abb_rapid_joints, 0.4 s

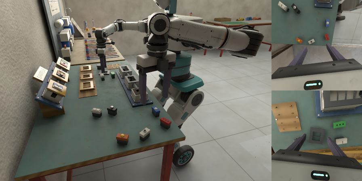R joints 84 67 -89 112 -94 87 -111, 415 -321 41, 0 0 -100, 40 92 0, 96. L joints 115 72 -100 97 -81 102 -63, 428 422 187, 0 0 -100, -100 -3 0, 88. Torso joints 270. Base. Camera 722 858 508, -39 -78 -49, -90 45 -1
T_ROB_R: MoveAbsJ [83.6,66.7,-88.7,111.6,-94.0,86.8,-111.2], vmax, fine, tool0;
T_ROB_R: g_MoveTo 95.8;
T_ROB_L: MoveAbsJ [114.6,71.9,-100.2,97.0,-80.7,102.3,-62.8], vmax, fine, tool0;
T_ROB_L: g_MoveTo 87.7;
Set_torso [270.2];
Set_base [0.0,0.0,0.0];

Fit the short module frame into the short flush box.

T_ROB_R: MoveAbsJ [81.2,66.4,-89.8,111.2,-96.1,84.1,-111.2], vmax, fine, tool0;
Set_base [0.0,-0.1,0.0];
